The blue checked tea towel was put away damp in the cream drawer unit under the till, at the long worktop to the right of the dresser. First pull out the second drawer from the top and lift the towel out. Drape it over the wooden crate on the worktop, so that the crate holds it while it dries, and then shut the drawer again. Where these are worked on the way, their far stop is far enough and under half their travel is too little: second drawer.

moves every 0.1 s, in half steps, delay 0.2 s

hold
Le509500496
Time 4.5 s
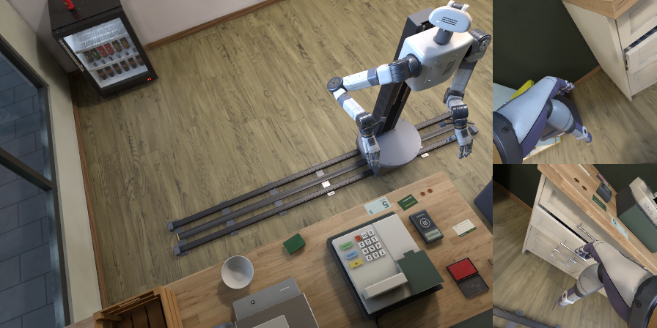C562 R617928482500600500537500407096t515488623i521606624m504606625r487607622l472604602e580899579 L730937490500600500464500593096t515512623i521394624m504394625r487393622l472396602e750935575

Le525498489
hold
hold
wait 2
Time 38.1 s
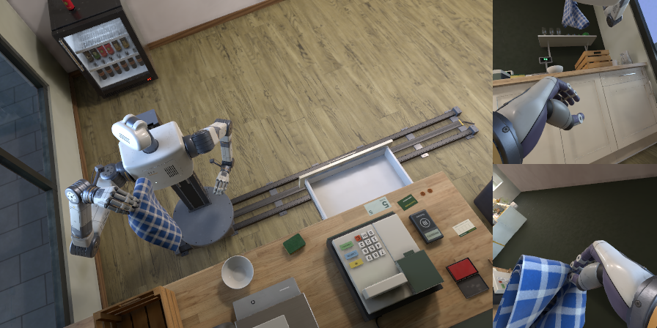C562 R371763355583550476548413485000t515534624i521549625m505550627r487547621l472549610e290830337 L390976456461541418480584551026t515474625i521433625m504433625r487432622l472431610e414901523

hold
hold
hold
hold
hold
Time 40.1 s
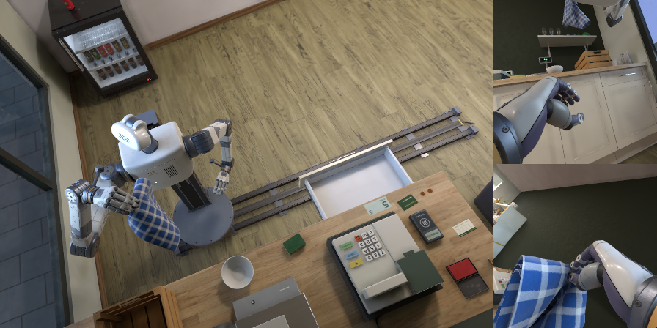C562 R371763355583550476548413485000t515534624i521549625m505550627r487547621l472549610e290830337 L390976456461541418480584551026t515474625i521433625m504433625r487432622l472431610e414901523

hold
hold
R507510483500502500500
R517520463500504500500
R526532439501506503500
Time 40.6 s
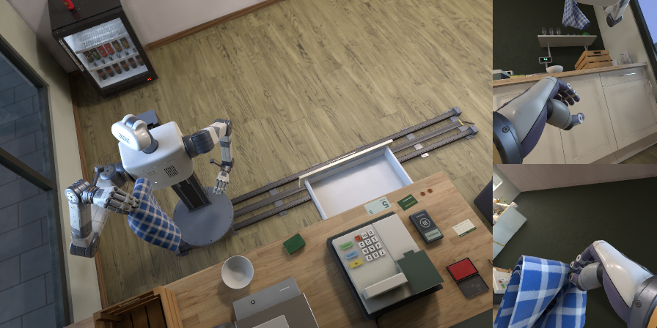C562 R371763354583550476548413486000t515534624i521549625m505550627r487547621l472549610e290831337 L390976456461541418480584551026t515474625i521433625m504433625r487432622l472431610e414901523

R534542425501506503500
R539548416501508503500
R540550412502508501500
R540550412501508503500
R541550410501508503500
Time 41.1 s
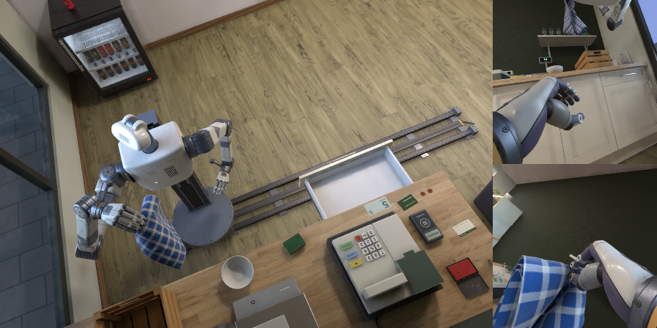C562 R379772339581552472549415482000t515534624i521549625m505550627r487547621l472549610e291839337 L390976456461541418480584551026t515474625i521433625m504433625r487432622l472431610e414901523

R541550410501508503500
R541550410501510503500
R540550412501510503500
R540550412500510500500
R541550410500508500500
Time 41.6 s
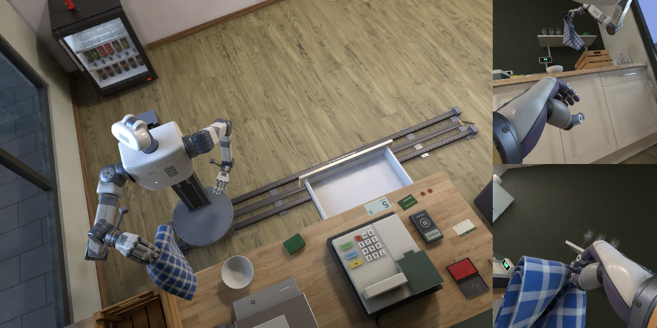C562 R389785314577555467550416478000t515534624i521549625m505550627r487547621l472549610e295849337 L390976456461541418480584551026t515474625i521433625m504433625r487432622l472431610e414901523

R541550410501508503500
R533554411501510503500
R521556413501512503500
R498556420502512504500
R474556434503512506500
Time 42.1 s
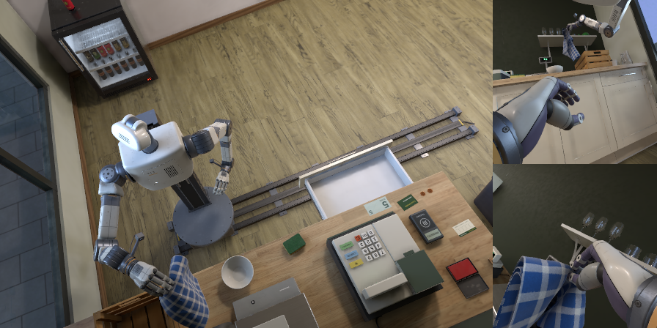C562 R400801288573557461550418473000t515534624i521549625m505550627r487547621l472549610e303854337 L390976456461541418480584551026t515474625i521433625m504433625r487432622l472431610e414901523

R447552453503510506500
R429546470503510506500
R418540485504510505500
R415538495506510506500
R417536503505508507500
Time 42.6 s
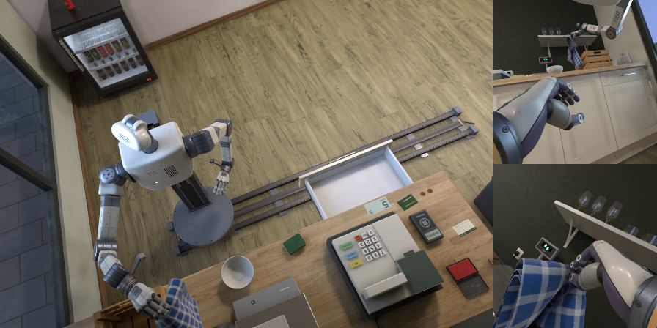C562 R391814274566561456551421466000t515534624i521549625m505550627r487547621l472549610e296859338 L390976456461541418480584551026t515474625i521433625m504433625r487432622l472431610e414901523

R419536508505508507500
R420536514505506507500
R420536518507506508500
R422534522508506507500
R424534523506508506500e424510532
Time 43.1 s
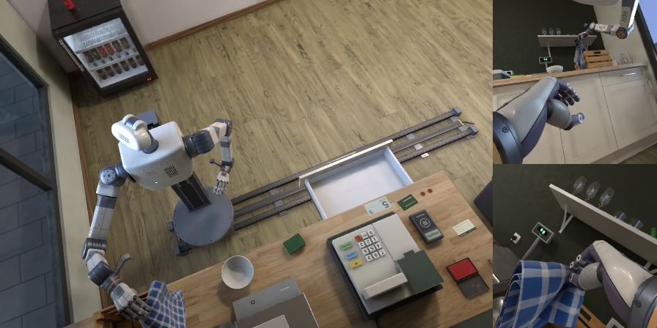C562 R366825275558567454553426458000t515534624i521549625m505550627r487547621l472549610e274867344 L390976456461541418480584551026t515474625i521433625m504433625r487432622l472431610e414901523

R423536525507508508500
R424534527507506508500
R427534527508506509500
R430534529510506510500
R434534531510506510500
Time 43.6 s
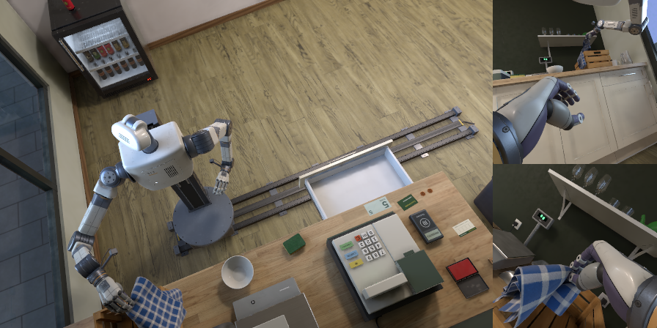C562 R348834281551573454554431451000t515534624i521549625m505550627r487547621l472549610e258868351 L390976456461541418480584551026t515474625i521433625m504433625r487432622l472431610e414901523

R438534531512506511500
R442538531512506511500
R449544528512506511500
R463550520508504509500
R478554510504502505500
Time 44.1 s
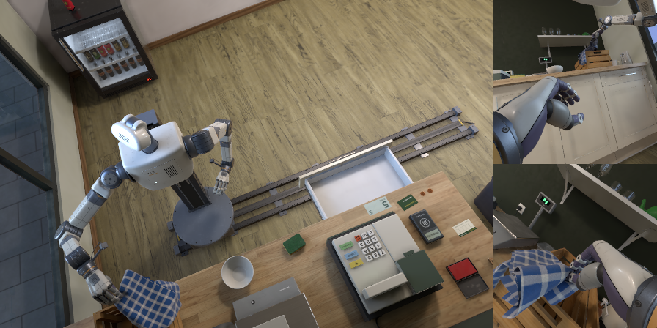C562 R330844290541581459557442442000t515534624i521549625m505550627r487547621l472549610e241866363 L390976456461541418480584551026t515474625i521433625m504433625r487432622l472431610e414901523

R492556502503502502500
R498550499
R501538498
R501526498
R499516497
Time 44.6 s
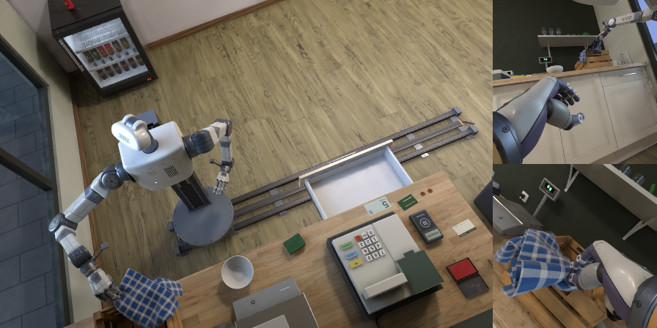C562 R324858293537585461558447438000t515534624i521549625m505550627r487547621l472549610e233865371 L390976456461541418480584551026t515474625i521433625m504433625r487432622l472431610e414901523

hold
hold
hold
hold
hold
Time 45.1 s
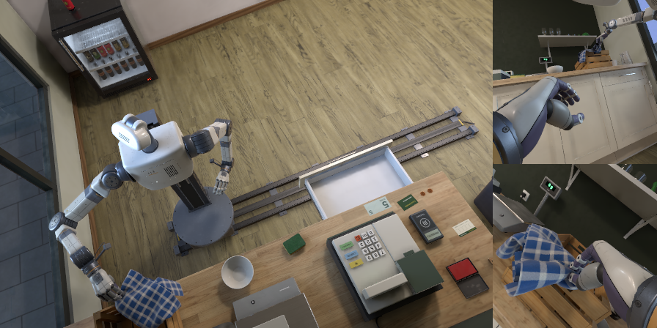C562 R324860293537585461558447438000t515534625i521549625m505550627r488546621l472549610e233866372 L390976456461541418480584551026t515474625i521433625m504433625r487432622l472431610e414901523

hold
hold
hold
hold
hold
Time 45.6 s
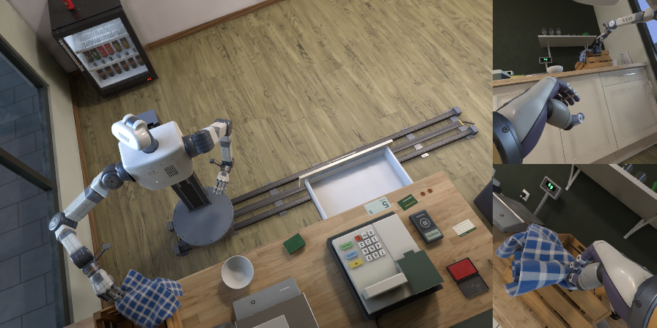C562 R324860293536585461558447438000t515534625i521549625m505550627r488546621l472549610e233866372 L390976456461541418480584551026t515474625i521433625m504433625r487432622l472431610e414901523

hold
hold
hold
hold
hold
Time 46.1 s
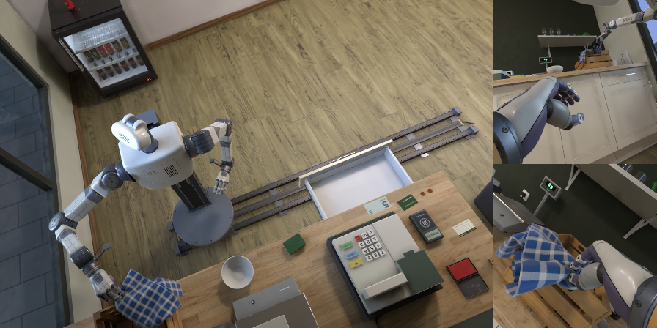C562 R324860293536585461558447438000t515534625i521549625m505550627r488546621l472549610e233866372 L390976456461541418480584551026t515474625i521433625m504433625r487432622l472431610e414901523

hold
R498504499 L519500504501492498500t500494500i500504500m500505500r501505500l500506500
R496502502t504533485i498485493m500493495r499505501l499505500 L542498508504484498500r501506500
R494500503t502510495i499504499m499509499r499515502l498514501 L565498515506476494500i500504500m500505500
R494496503t501492500i500519500m499518499r500518501l499519500 L581498519507472492500t500496499i500501500m500501500
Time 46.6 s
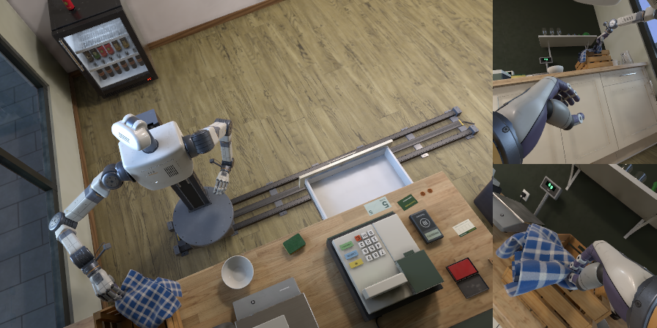C562 R324860293536585461558447438000t515534625i521549625m505550627r488546621l472549610e233866373 L392976456463542417480584551024t515472625i521434625m504434625r487433622l472432610e414901523

R495488504t501487500i500519500m499517499r500519500l501518499 L592498525507466492500t501491497i499503499m500502499
R497478505t500484501i500518499m500513499r501511499 L599498525507464492500t500501500i500501500m500501500
R494466506t500493501i500507500m500505500r500506499 L601500526508464491500
R492458509i500501500 L601502526510466490500t500504501m500499500
R489454519t500501500r500501500 L599502525512466491500
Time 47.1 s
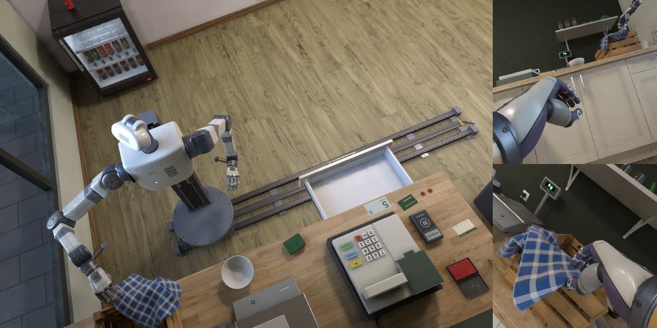C562 R322858294536585462558447438029t515525624i521569625m504569625r487569622l472571609e231864374 L414976462489548413471582549009t515463623i521439625m504439625r488438622l472436610e413896528

R487454527 L597502524511466493500
R486466531 L577502519510474494500
R487478534 L555504513507482495500
R486488536 L543502509506486497500
R488488537e469450542 L542502511506486497500
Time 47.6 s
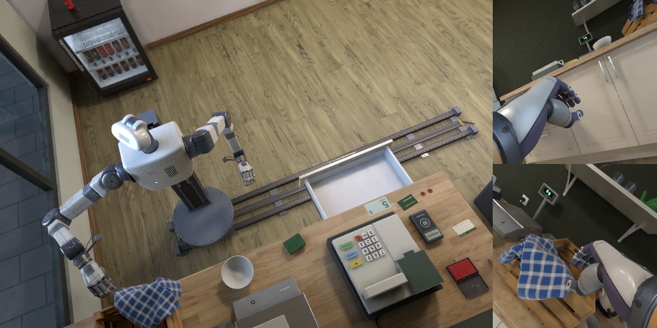C562 R319847300536585461558447438032t515523624i521570625m504571625r487571621l472573609e227856377 L442977469518557420463579548014t515467624i521438625m504438625r488438622l472436610e413892530

R489486542500498500500e482486531 L547502511506486497500
R487488550 L556506514509484496500
R480492558 L565506515512482495500
R476490560 L574506515515478495500
R477490563 L586508520516476496500
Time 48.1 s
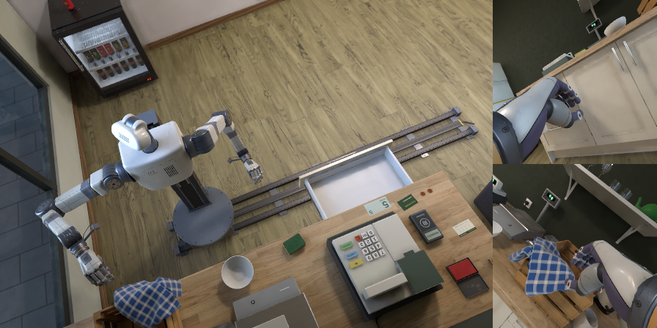C562 R316844311537585462559447439032t515523624i521570625m504571625r487571621l472573609e223854384 L454978472529561426459578548014t515467624i521438625m504438625r488438622l472436610e414892530

R480490558 L594508522516474496500
R486492545 L592508521516476496500
R492496525 L573508517515480495500
R497498510 L553506512511484497500
R499500502 L531502506506490497500
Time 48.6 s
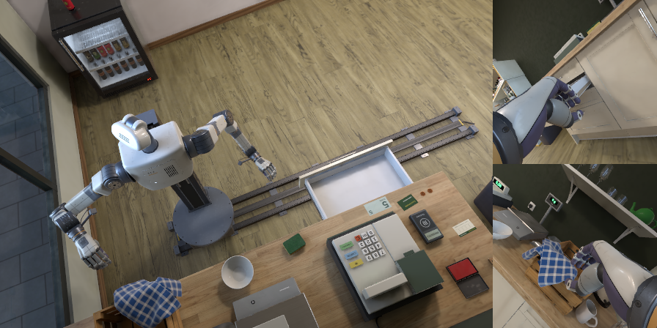C562 R311841326537585461558447439032t515523624i521570625m504571625r487571621l472573609e226871386 L477980478545569443452573549014t515467624i521438625m504438625r488438622l472436610e416892530

L512500503
hold
hold
hold
hold
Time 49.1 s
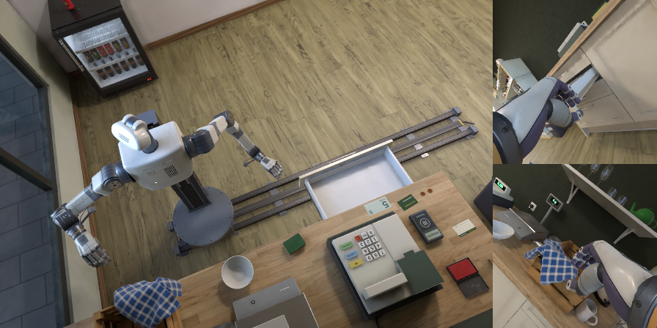C562 R310841327537585462558447438032t515523624i521570625m504571625r487571621l472573609e227872386 L485981480551570450449571549014t515467624i521438625m504438625r488438622l472436610e416893529

hold
B500501500
B500508500
B500521500
B500535500
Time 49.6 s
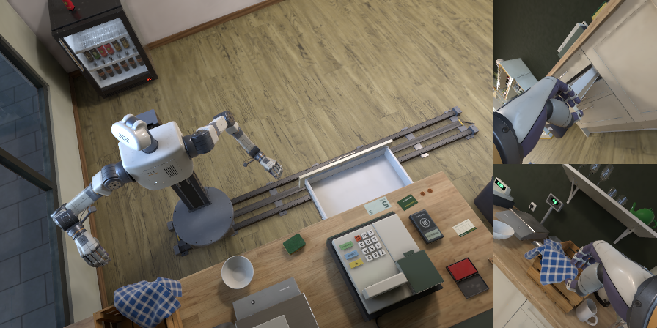C562 R310841327537585462558447438032t515523624i521570625m504571625r487571621l472573609e227872386 L485981480551570450450571549014t515467624i521438625m504438625r488438622l472436610e417893529

B500546500
B500554500
B500559500
B500560500
B500559500
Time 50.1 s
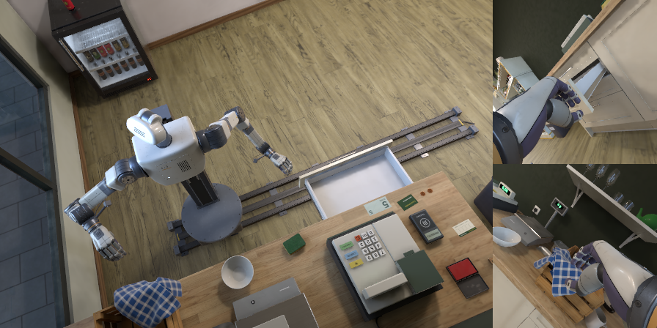C562 R329841334537585462558447438032t515523624i521570625m504571625r487571621l472573609e245872394 L504981487551570450450571549014t515467624i521438625m504438625r488438622l472436610e435893536

B500552500
B500543500
B500532500
L497496498 B500519499
hold
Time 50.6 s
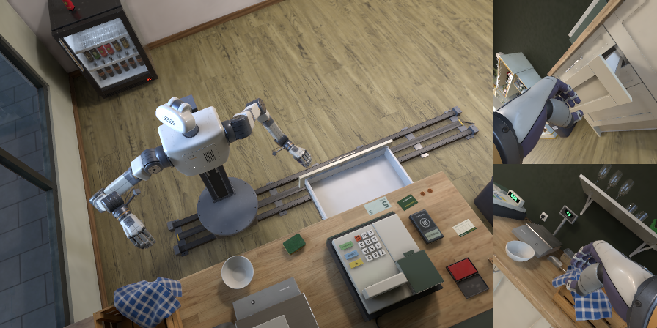C562 R358841346536585462559447439032t515523624i521570625m504571625r487571621l472573609e273872405 L532982498550571450449571549014t515467624i521438625m504438625r488438622l472436610e463893547

hold
hold
hold
hold
L507502492 B500500500
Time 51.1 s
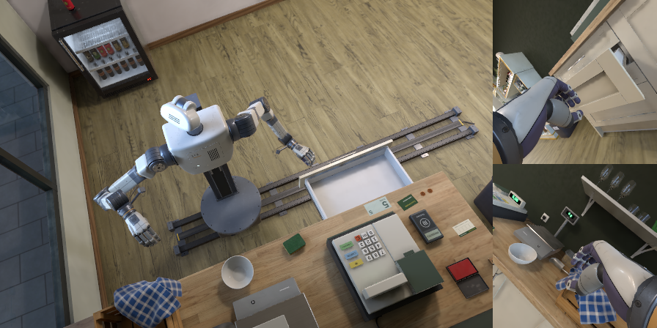C562 R361841347537585462558447438032t515523624i521570625m504571625r487571621l472573609e278872407 L536981499551570450450571549014t515467624i521438625m504438625r488438622l472436610e468893549

L507500483
L509500473
L514500469
L520502461
L523502453
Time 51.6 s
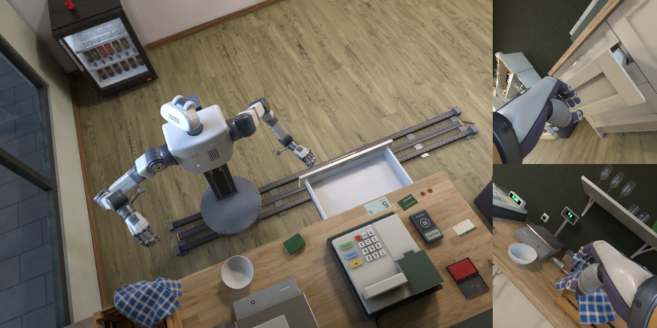C562 R361841347537585462558447438032t515523624i521570625m504571625r487571621l472573609e277872407 L538981495551570450450571549014t515467624i521438625m504438625r488438622l472436610e468895547

L525500438
L530500425
L534500413i500498501
L538500399i500495502m500500501
L538500399i500495502
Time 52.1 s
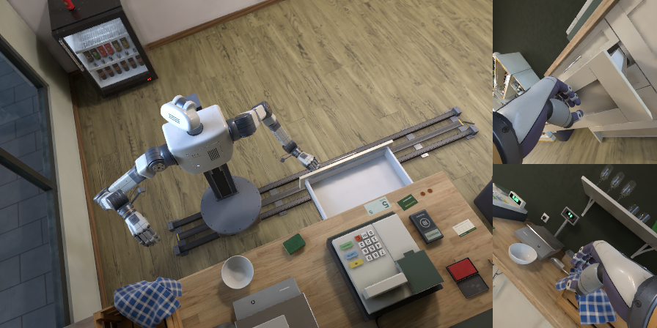C562 R361841347537585462558447438032t515523624i521570625m504571625r487571621l472573609e278872407 L543981483551570450449571549012t515467624i521443624m504439625r488438622l472436610e471898544

L536500406i500495501
L537500408i500498500
L537500408
L536500406
L536500406
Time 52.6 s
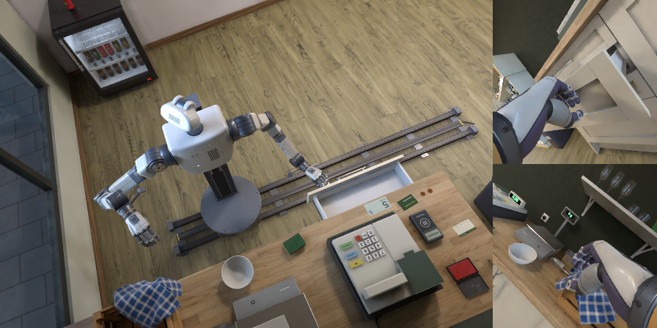C562 R361841347536585462558447438032t515523624i521570625m504571625r487571621l472573609e277872407 L553982457551570450450571549014t515467624i521438625m504438626r488438622l472436610e476908531

L535502407i501498501
L535500407
L535500407
L536500406
L536500406
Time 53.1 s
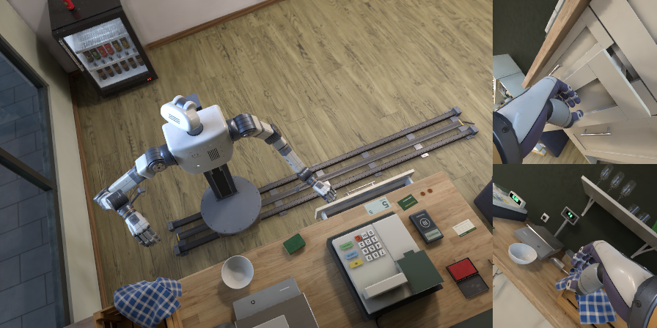C562 R361841347536585462558447438032t515523624i521570625m504571625r487571621l472573609e277872407 L564982430551570450450571549014t515467624i521439625m504438626r488438622l472436610e484916510

L534502409
L532500417
L528500428i500499501
L520500445i499500500
L515500458
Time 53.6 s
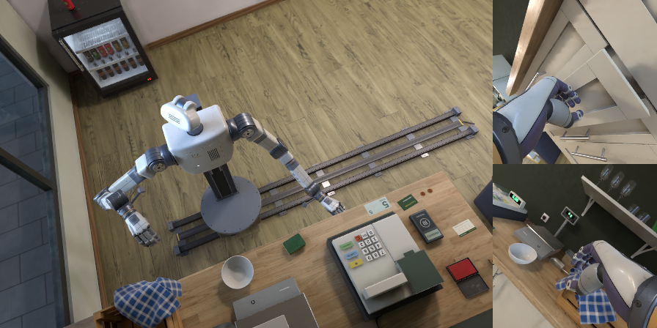C562 R361841347536585462558447438032t515523624i521570625m504571625r487571621l472573609e277872407 L573982408551570450450571549014t515467624i522438626m504438626r488438622l472436610e491918491

L513500466i500501499
L512500472
L507500481
L505500487
hold
